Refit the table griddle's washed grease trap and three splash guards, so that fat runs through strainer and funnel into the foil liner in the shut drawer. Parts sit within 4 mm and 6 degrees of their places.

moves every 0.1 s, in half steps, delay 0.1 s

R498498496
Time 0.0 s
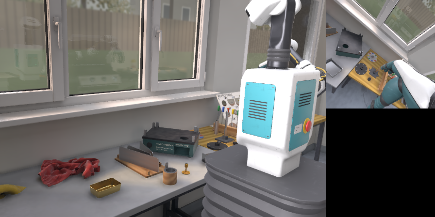C512 R643541651500600500433500574096t515488623i521606624m504606625r487607622l472604602e670531564

hold
Ri501500500r500489501l500498501
Ri502500500m501500500r500458494l502476507
Rm502500500r502436467l506446496
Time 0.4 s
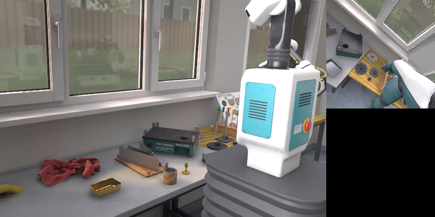C512 R643542651500600500433500574096t515488623i522605624m504606625r487601622l472603603e669532565

Rm502500500r503447447l507438468
Ri501500500r502475452l504460454
hold
Rl501500485
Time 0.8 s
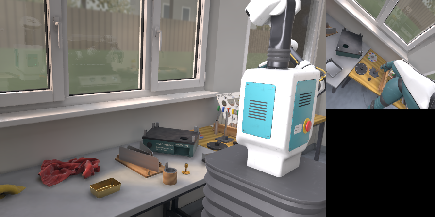C512 R643542651500600500433500574096t515488623i523605624m506606625r490540570l478538570e669532565

Rt500501500i500499500m500499500r500500498l501501494
R494504503t500505501i500493501m500495500l501500496
R488516513501502501500
R477532528501504501500t500506501m500495500
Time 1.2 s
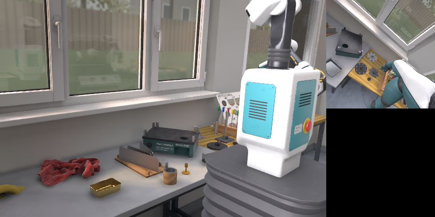C512 R643542651500600500433500574096t515491624i524601625m506604625r490540567l479539560e668533566

R474542539501508499500t500503501m500499500
R470540540499506499500t500509502i500496501m500497501r500501498l500500499
R475532532499504499500t500502500i500499500m500499500r500501500l501500500
R483518515t500507501i500497501m500496500r500500499l500500499
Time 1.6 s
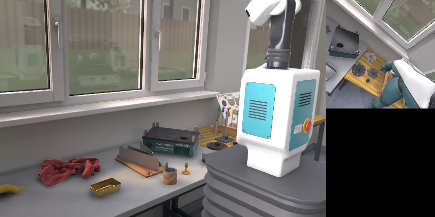C512 R638550660499600500436500577086t515497625i524597626m506600626r490540566l479539559e656543573

R496504502t500511501i500495501m500494500r500500497l500500497
R501496496t500497500i500502500m500499500r500500501l500500501
Rt500494499r500500501l500500501
hold
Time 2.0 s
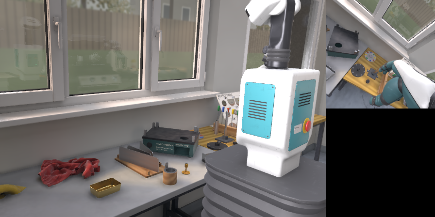C512 R637552661500600500436500577079t515502626i524595626m506596626r490540565l479539559e651544575

R498492496t500496499
R498478496e497482500
R500462494e497464500
R500444494e492450503
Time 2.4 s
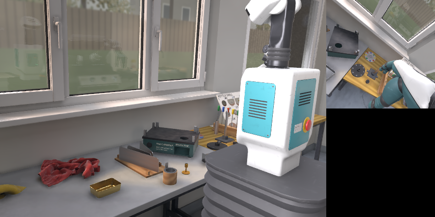C512 R637550661500600500436500577087t515496625i524598626m506598626r490540566l478539560e651543576

R500444494e483450506
R498448496e485452505
R500456497e493454502
R497460497e497456500
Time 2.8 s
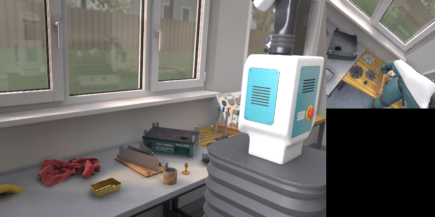C512 R637539661500600500436500577087t515496625i524598626m506598626r490540566l478539560e649533576

R498456496e496454502
R498456496e496456502
R498464496e501460499
R498478496e507472496
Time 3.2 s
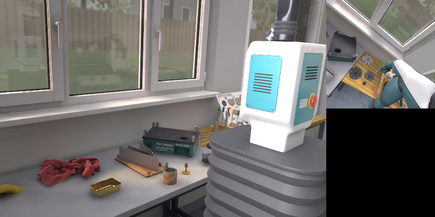C512 R637530661500600500436500577087t515496625i524598626m506598626r490540566l478539560e648524576

hold
hold
hold
hold
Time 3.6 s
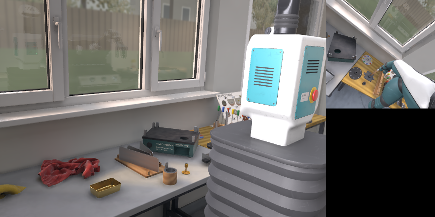C512 R637529661500600500436500577087t515496625i524598626m506598626r490540566l478539560e649521575

hold
B500500502
B500499507
B499499515
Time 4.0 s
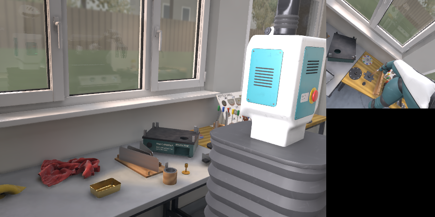C512 R636529661500600500436500577087t515496625i524598626m506598626r490540566l478539560e649521576

B499498523
B499498530
B498497537
B498496544
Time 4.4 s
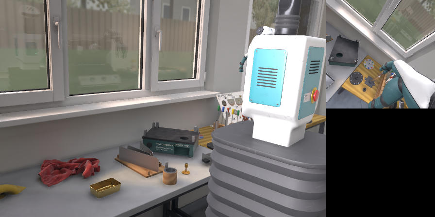C512 R623529665500600500431500572087t515496625i524598626m506598626r490540566l478539560e643521580

B498496551
B498495557
B497495562
B497494568
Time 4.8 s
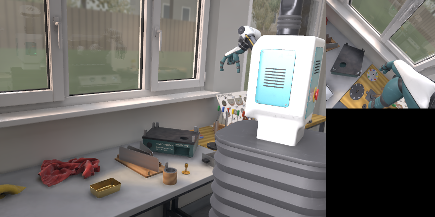C512 R590529669500600500419500559087t515496625i524598626m506598626r490540566l478539560e624521589

B497494573
B497494577
B497494579
B497493583
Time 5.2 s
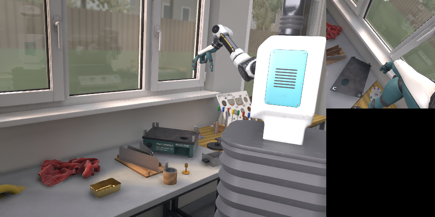C512 R555529668500600500409500542087t515496625i524598626m506598626r490540566l478539560e606521595

B496493586
B496493587
B496493588
B497492588
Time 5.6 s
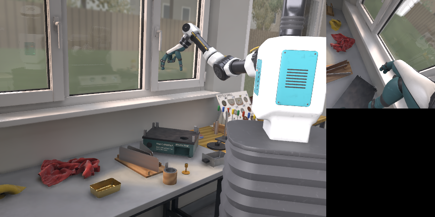C512 R504529653500600500401500515087t515496625i524598626m506598626r490540566l478539560e570521597

B497493587
B497493587
B496493584
B496493581
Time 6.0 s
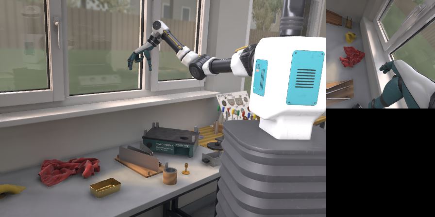C512 R468529631500600500400500493087t515496625i524598626m506598626r490540566l478539560e548521592

B497493579
B497494575
B497494569
B497495566
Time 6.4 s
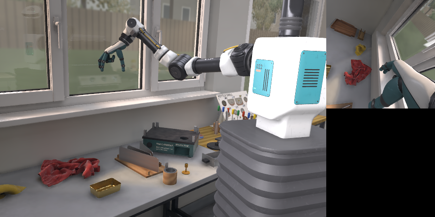C512 R437529603500600500404500471087t515496625i524598626m506598626r490540566l478539560e524521582

B498495560
B498496554
B498496547
B498497541
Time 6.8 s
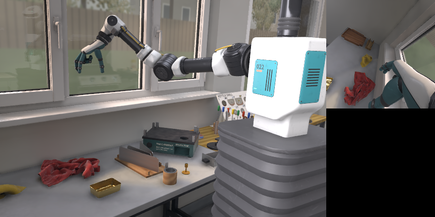C512 R419529576500600500410500456087t515496625i524598626m506598626r490540566l478539560e507521570

B498497534
B499498526
B499498519
B500499511
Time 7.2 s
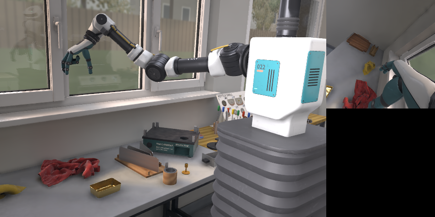C512 R411529561500600500415500447087t515496625i524598626m506598626r490540566l478539560e498521562

hold
hold
hold
R503518491501508499500
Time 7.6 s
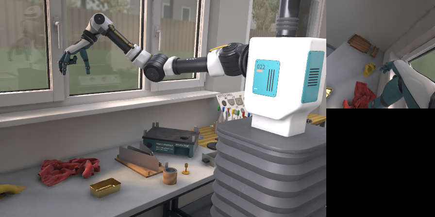C512 R410529559500600500416500446087t515496625i524598626m506598626r490540566l478539560e496521560

R497544483503516497500
R494574475504526496500
R494592469504534496500
R502604466504538493500
